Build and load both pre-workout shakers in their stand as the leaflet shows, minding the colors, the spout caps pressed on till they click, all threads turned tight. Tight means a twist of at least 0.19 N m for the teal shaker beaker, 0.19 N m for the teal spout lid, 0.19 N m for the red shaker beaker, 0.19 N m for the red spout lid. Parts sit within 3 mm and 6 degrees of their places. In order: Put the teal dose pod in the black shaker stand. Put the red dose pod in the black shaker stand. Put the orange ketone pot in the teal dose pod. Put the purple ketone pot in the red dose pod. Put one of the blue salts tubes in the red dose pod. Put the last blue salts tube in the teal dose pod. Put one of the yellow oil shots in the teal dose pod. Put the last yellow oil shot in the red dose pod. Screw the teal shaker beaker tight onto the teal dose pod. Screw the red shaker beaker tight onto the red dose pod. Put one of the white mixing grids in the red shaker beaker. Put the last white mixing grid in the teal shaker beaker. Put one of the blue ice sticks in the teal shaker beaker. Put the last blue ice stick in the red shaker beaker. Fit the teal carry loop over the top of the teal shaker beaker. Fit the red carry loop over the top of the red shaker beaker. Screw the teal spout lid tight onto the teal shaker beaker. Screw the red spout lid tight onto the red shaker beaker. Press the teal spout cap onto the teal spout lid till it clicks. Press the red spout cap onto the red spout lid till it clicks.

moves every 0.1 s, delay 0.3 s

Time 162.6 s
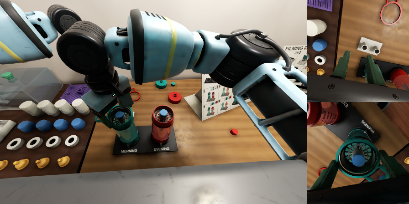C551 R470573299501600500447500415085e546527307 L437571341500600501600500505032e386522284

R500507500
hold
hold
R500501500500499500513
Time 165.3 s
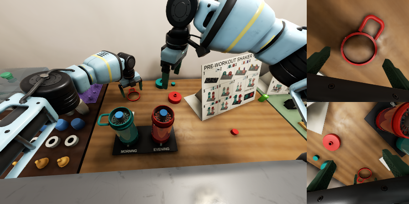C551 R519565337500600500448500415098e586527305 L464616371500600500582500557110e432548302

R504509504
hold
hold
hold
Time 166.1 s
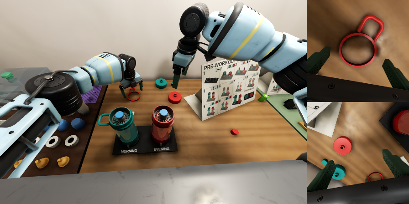C551 R529573345501600501448501415098e592532304 L464617371500600501582499557110e433549302

L500511501
L501509500
hold
hold
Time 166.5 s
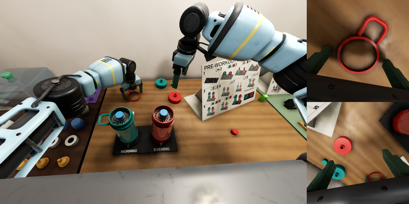C551 R529573345501600501448501415098e592532304 L464623371500600500582499557102e434552302

L499500500500500500481
hold
hold
hold
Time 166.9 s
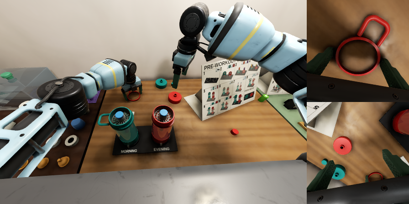C551 R529573345501600501448501415098e592532304 L464625371500600500582499557092e436554302

L500500500500500500491
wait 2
R504491500e503492498 L501489499500501500500
R510481500 L502477498500504500500
R520472501 L504463493500510500500e483474502
R529469501e517478488 L509457485500516500500e479469501
R533469502e519477486 L514454478500520500500e477469499
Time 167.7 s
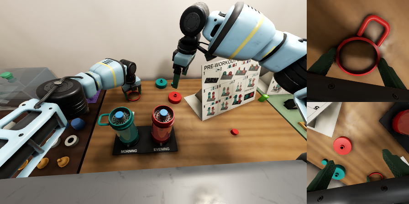C551 R529571345501600500448501415098e592530303 L464623371500600500583500556085e434552301

R531474502e517481487 L518457472499523500500e481473498
R525484501e514485489 L520459468499526500500e484474497
R518492501e511491492 L521461466499528500500
R509497500 L522465464499529500500
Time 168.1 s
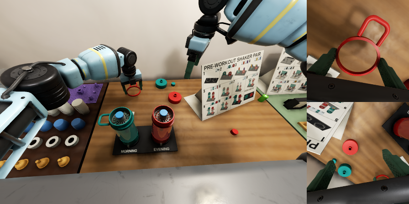C551 R540559346500600501447501415098e599522299 L468606365500600501593499537085e425541302

L523466463499531500500
L523469462499531500500
L524468461499531499500
L524469461499531500500
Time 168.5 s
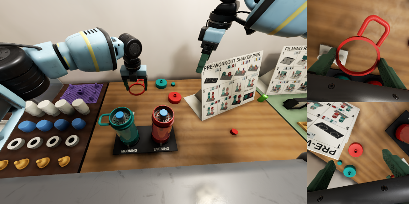C551 R548555347500600501447501415098e603519296 L477589351500600501600500496085e419530301

L524469462500531500500e507482498
L525470461499530500500e511481498
L525471459499529500500e512483498
L526473459500526500500
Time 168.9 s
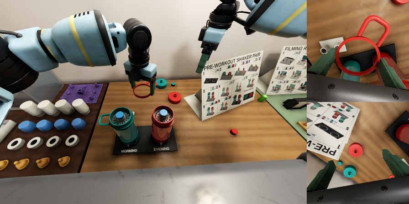C551 R548555346501600500447501415098e603519296 L487575334500600501587500451085e419524299

L525480458500524500500
L524493461499521500500
L521506467499517500500e516501502
R500501501 L513515480499511500500e511503502
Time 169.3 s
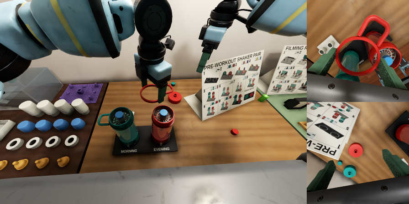C551 R548554346501600500447501415098e603518296 L498562316500600501558501419085e424515298

L505517491500507500500
L501512498
L500505500500501499500
hold
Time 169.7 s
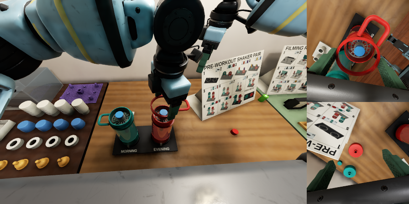C551 R548554346501600500447501415098e603519296 L507563302500600501535501406085e431515299

hold
L500506500
L499511501499499500500
R500500500 L499512501
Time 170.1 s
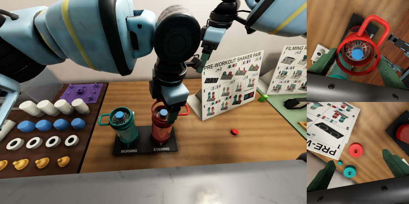C551 R548554346501600500447501415098e603519296 L507566302500600501532500405085e431517299

L499510500
L500511499
L500512500
L500514500
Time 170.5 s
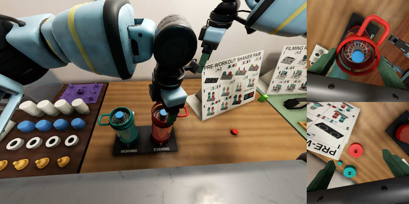C551 R548554346501600500447501415098e603519296 L507570302500600500533500406085e430519300

L500513500
L500508500
hold
hold
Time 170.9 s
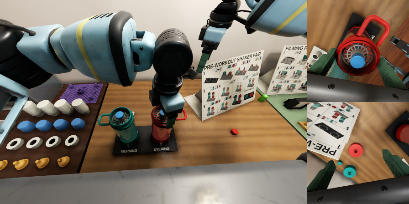C551 R548554346501600501447501415098e603519296 L507575302500600500533500406085e430522301

L500500500500500500513
hold
hold
hold
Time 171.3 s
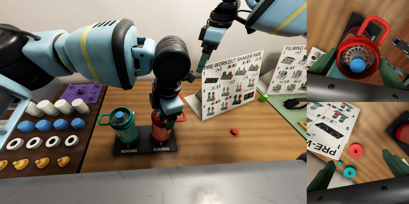C551 R548554346501600501447501415098e603519296 L507577302500600500533500406085e430523301

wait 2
L500490500
L499479501500499500500e499487497
L493470504500496500500e494481495
L485467508500492500500
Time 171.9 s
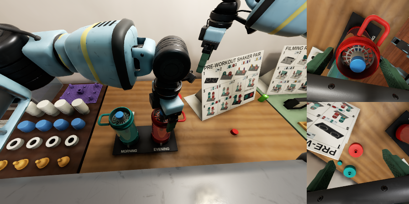C551 R548554346501600500447501415098e603519296 L507577302500600500533500406098e430523301

L473473515500487500500
L463482521500483500500
L457491524500480500500e463497491
L456495525500477500500e463497489
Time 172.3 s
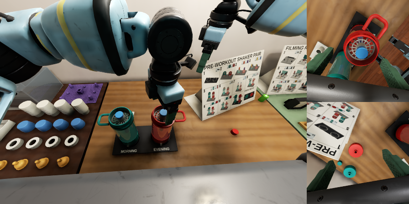C551 R548554346501600500447501415098e603518296 L503565303501600500539500408098e427516299

L456498525500475501500e467499489
L456500525500474501500e469500488
L455501526500474500500
L456501525500474500500
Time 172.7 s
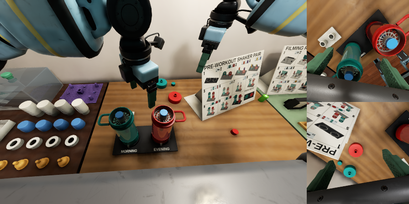C551 R548554346501600501447501415098e603519296 L486560313501600500565499424098e412515295

L455502525500474501500
L456505525500475501500
L457507525500476500500e480503488
L458509524500479500500
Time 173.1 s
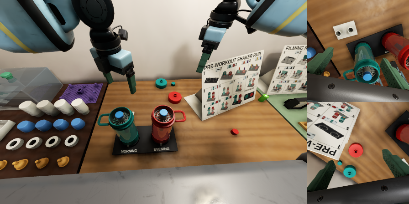C551 R548554346501600500447501415098e603518295 L469560323501600500587499450098e398516290

L462512522501482501500
L469516517501486501500
L480516511500491500500
L489515506500494500500
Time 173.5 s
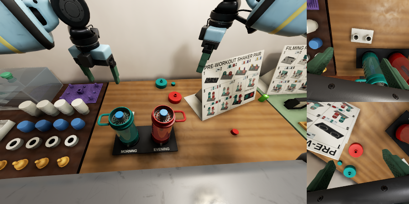C551 R548554346501600500447501415098e603518295 L447562335501600500599499489098e390518285

L496510502
hold
hold
hold
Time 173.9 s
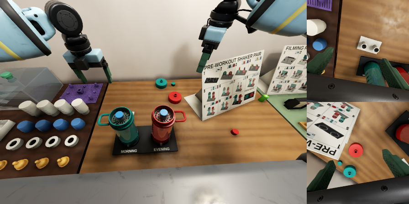C551 R548554346501600501447501415098e603518295 L438569340501600500600499505098e386522284

B501497496
B503491489
B505485481
B507479473
B509474467
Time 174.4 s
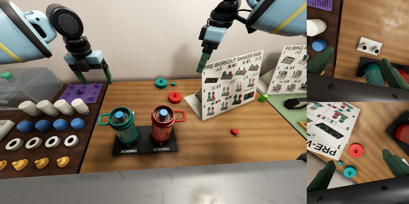C551 R548554346501600501447501415098e603518296 L437570340501600501600499506098e386523284

B511470462
B511467458
B511465456
B512465455
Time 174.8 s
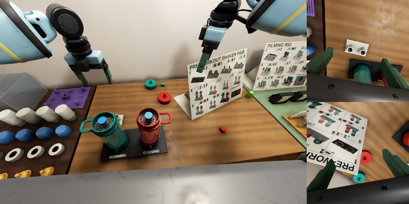C551 R549554346501600501447501415098e603518296 L437570340501600501600499506098e386523284

B512465455
B511467457
B510469461
B509473466
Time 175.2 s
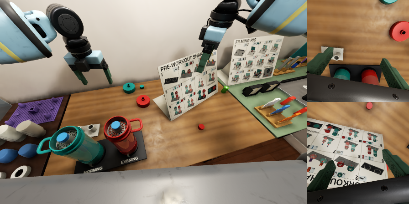C551 R548554346501600500447501415098e606518294 L437570340501600500600499506098e389523286

B508478471
L499500500 B506484478
B504489486
B502495493
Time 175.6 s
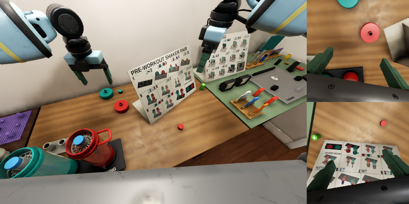C551 R548554346501600500447501415098e605518295 L437570340501600500600499506098e388523285

hold
hold
hold
hold
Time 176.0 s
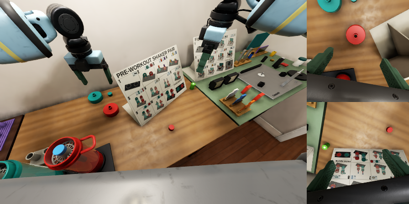C551 R548554346500600500447501415098e602518295 L437570340500600500600500506098e386522284

hold
L494496504500490500500
L487494509500480500504
L482502513500471500500
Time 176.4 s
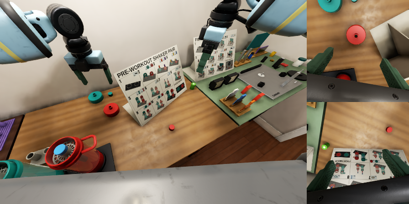C551 R548554346501600500447501415098e603518295 L437570340501600501600499506098e386523284

L481513515500465500507e499503500
L481518515500461500500e498504499
L483517513500461500508
L484517511500462500500
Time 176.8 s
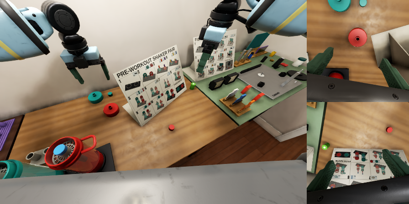C551 R548554346501600501447501415098e603518296 L434569343501600501597499525098e386523284

L485515511500462501500
L486516510500462501500e501503501
L487517510500462500503
L487516510501462500500
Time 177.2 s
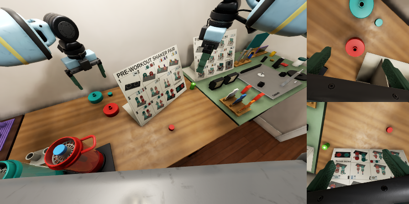C551 R548554346501600501447501415098e603518295 L425577350501600500561499579107e385525284

L487516510501461500500
L487516510500461500500
L487517510500462500500e504506504
L487517510500462500500e504505503
